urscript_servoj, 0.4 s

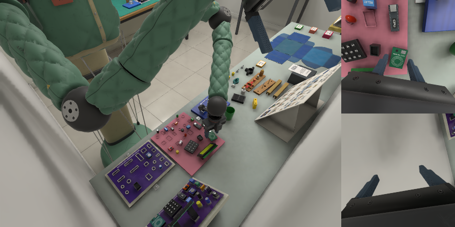R joints 67 -4 -49 93 -4 -116 -41, 863 150 1493, 78 -27 -57, -58 4 -81, 110. L joints 38 49 -73 99 53 -73 39, 648 287 822, 0 0 -100, 20 98 0, 52. Torso joints 945. Camera 982 -190 1649, -53 37 -76, 63 78 -6
servoj([1.1681, -0.0728, -0.8482, 1.6286, -0.0682, -2.0309, -0.7133]) # right
rq_move(0) # right
servoj([0.6713, 0.8571, -1.2673, 1.7320, 0.9288, -1.2700, 0.6825]) # left
rq_move(134) # left
set_torso([0.945])

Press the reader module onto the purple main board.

servoj([0.6625, 0.8486, -1.2694, 1.7145, 0.9203, -1.2572, 0.6778]) # left
